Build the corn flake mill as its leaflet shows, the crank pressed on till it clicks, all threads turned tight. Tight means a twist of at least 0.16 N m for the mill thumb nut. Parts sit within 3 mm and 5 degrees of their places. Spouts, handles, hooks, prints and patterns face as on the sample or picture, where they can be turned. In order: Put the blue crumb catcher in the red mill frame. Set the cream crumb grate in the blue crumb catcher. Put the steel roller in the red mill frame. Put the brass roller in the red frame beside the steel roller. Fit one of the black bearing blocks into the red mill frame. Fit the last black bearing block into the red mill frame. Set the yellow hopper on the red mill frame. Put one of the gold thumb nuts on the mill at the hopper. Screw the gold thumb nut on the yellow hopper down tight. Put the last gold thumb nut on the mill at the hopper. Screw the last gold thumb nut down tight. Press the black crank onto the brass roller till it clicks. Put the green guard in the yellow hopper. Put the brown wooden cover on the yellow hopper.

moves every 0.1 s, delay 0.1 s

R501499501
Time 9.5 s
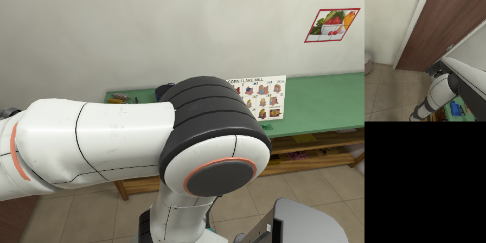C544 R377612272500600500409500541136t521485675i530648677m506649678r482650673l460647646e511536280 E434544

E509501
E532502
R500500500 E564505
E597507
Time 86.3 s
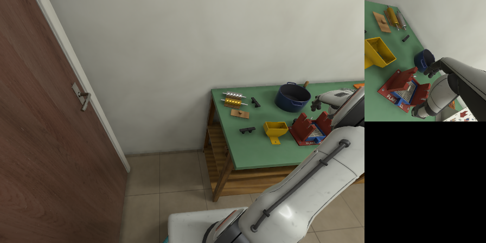C548 R674653394536593506489498599112t522500677i533634678m509633678r486557593l470556584e584553298 E495548

R465491521499504503500t500513500i500489500m500488500
R465492521500504504500t500511500i500488500m500488500
R465492522500504504500t500510500i500487500m500488500
R466493522500503504500t500510500i500488500m500488500
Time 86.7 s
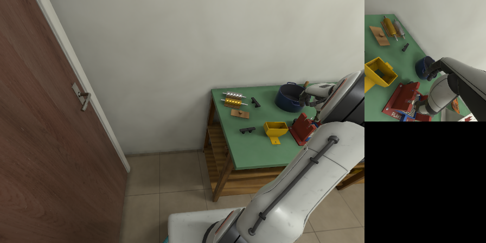C548 R657649404531595503497498600078t522517677i533619678m508615678r486557593l470556584e576549301 E495548

R467494522500503504500t500509500i500488500m500495500
R468496522500504504500t500507500i500495500m500496500
R468497523500504504500t500502500i500495500m501498500
R469498524500504504500t500498500i501500500m501500500
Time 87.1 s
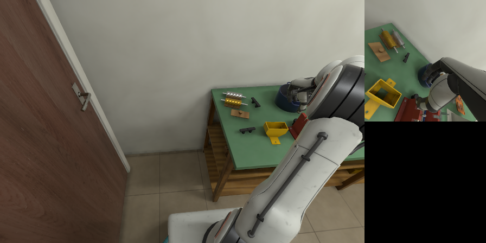C548 R645648413526597501502499600059t522527677i533607678m508607678r486557593l470556584e572549303 E495548

R470498525500504504500t500502500i500497500m500499500r500500499l500500499
R471499525501504504500t500502500r500500501l500500501
R472499527501504504500t500503500r500500501l501500500
R473499527501503504500t500507499i500496500m500496500r500500498l501500498
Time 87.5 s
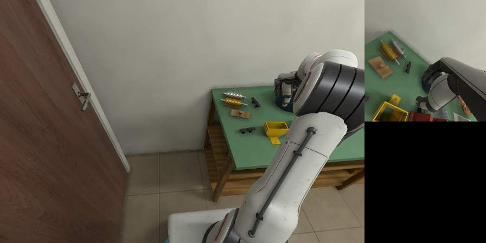C548 R631647424520598499508499600055t522528677i533604678m509605678r486557593l470556584e569550308 E495548

R473498529501503503500t499500500i500501500m500499500r500499500l501500500
R473499529501504503500t500499500i500501500r500500501l500500501
R473500531501504504500m500502500l500500501
R474502532501504504500
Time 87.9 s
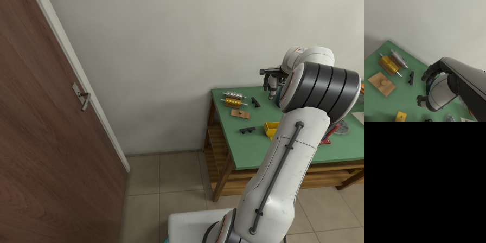C548 R618648438514599498515500599052t521530677i533604678m509603678r486557594l470555585e566556317 E495548

R475506533501504503500
R474510534502503503500
R474515534502503504500
R475519534502504504500
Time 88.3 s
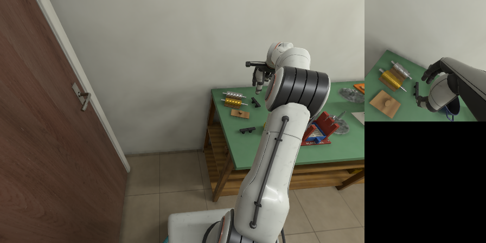C548 R608651451509600498520500598053t522529677i533604678m509604678r486557594l470555585e565562325 E495548

R476524533502504503500
R477528532502503503500
R479530530502503503500
R482529526502503502500
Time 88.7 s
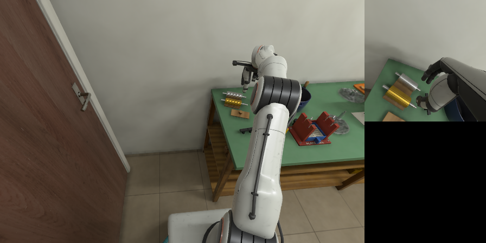C548 R596661466503600498525501597053t522529677i533604678m509604678r486557594l470555585e563576336 E495548

R486523519502502501500
R492514511
R496506505
R498502502501500501500
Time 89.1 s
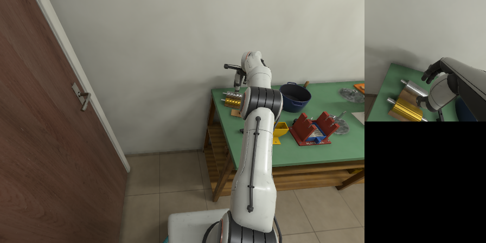C548 R590672475501600499528501596053t522529677i533604678m509604678r486557594l470555585e561589343 E495548

hold
hold
hold
hold
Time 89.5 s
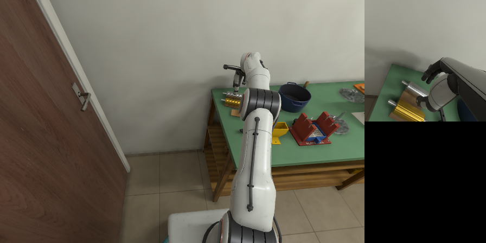C548 R590672476500600500528500596053t522529677i533604678m509604678r486557594l470555585e561590343 E495548

hold
R500499499
R501499499
hold
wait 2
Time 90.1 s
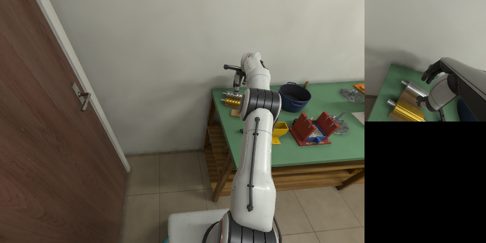C548 R590672476500600500528500596053t522529677i533604678m509604678r486557594l470555585e561590343 E495548

R500500499
R500502499
R500506499
R500509499501501499500
R500512499
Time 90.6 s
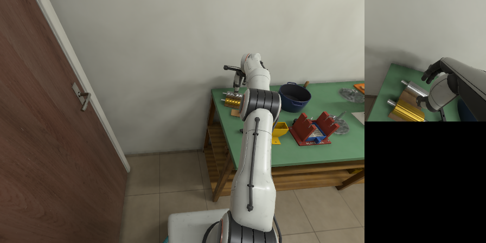C548 R590675476500600500529500596053t522529677i533604678m509604678r486557594l470555585e561591344 E495548

R499512500
R500513500
R500513499
R500512498
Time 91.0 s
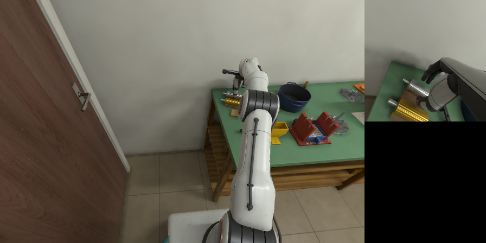C548 R590680476500600500529499596053t522529677i533604678m509604678r486557594l470555585e561592344 E495548

R500509499t500503500i500497500m500498500
R500506499t500509500i500492500m500492500
R500504499t500512500i500488500m500489500
Rt500511500i500488500m500489500
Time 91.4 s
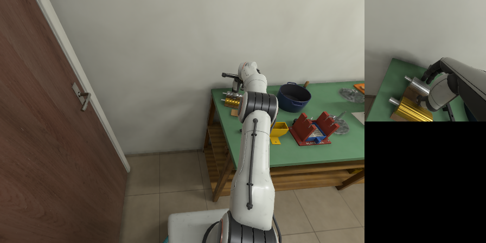C548 R590685476500600500529499596047t522533677i533600678m509602678r486557594l470555585e561594345 E495548

Rt500501500i500499500m500499500r500500499
Rt501515496i499494498m500495498r500500497l500500498
Rt502529490i498487495m499489494r500500496l501500496
Rt503536487i498482494m499484493r500500496l501501496
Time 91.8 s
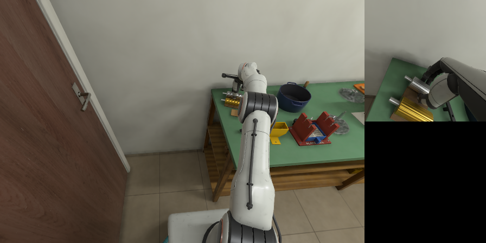C548 R590685476500600501529499596035t522538677i534595678m509595678r486557593l470556584e561594345 E495548

Rt503534488r500500496l501501496
Rt504536488i498480495m500483494r500500496l501501496
Rr500501496
Rt504536487r500501496l500501497
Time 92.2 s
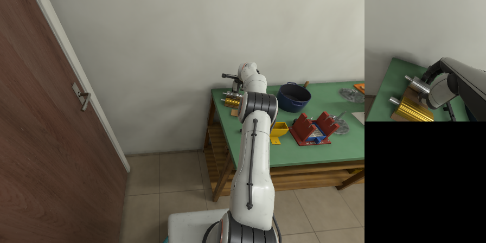C548 R590685476500600501529499596032t522540676i534594678m509594677r486557588l470557579e562594345 E495548

Ri497481494r500501496l500501497
hold
R499496499r499501497l500501497
R499492499
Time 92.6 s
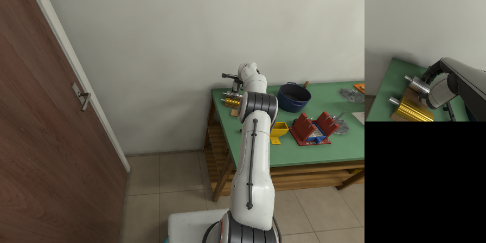C548 R590685476500600501529499596032t522540676i534594678m509594677r486558583l470558575e562594345 E495548

R499485499r499502498l500501498
R500477499
R502469497
R506466494500499500500r500502499
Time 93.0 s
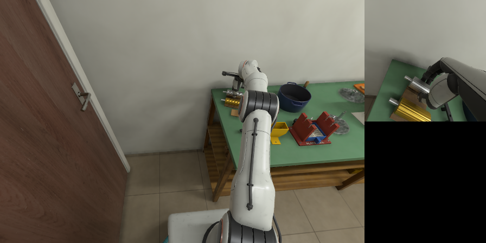C548 R590681476500600501529499596032t522540676i534594678m509594677r486559580l469559573e561592344 E495548

R512463489
R517461484500498500500
R524459478500496500500
R530461473499496500500
